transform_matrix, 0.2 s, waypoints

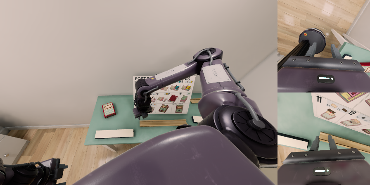R 343 -181 874, 0 1 -100, -8 -100 -1, 30. L 252 282 919, 0 0 -100, 98 -19 0, 50. Base. Head -29 52. Camera 121 -35 1483, 54 -30 -79, -48 -88 0
right matrix: 0.996 -0.084 0.003 0.343 -0.084 -0.996 0.005 -0.181 0.002 -0.005 -1.000 0.874; gripper: 0.030
left matrix: 0.190 0.982 -0.004 0.252 0.982 -0.190 -0.001 0.282 -0.002 -0.004 -1.000 0.919; gripper: 0.050
base: 0.000 0.000 0.000
head: -0.498 0.901

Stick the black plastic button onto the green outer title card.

right matrix: 0.996 -0.094 -0.003 0.297 -0.094 -0.996 -0.003 -0.220 -0.003 0.003 -1.000 0.874
left matrix: 0.190 0.982 -0.003 0.252 0.982 -0.190 -0.001 0.282 -0.002 -0.003 -1.000 0.919
base: 0.000 0.000 0.001
head: -0.496 0.901
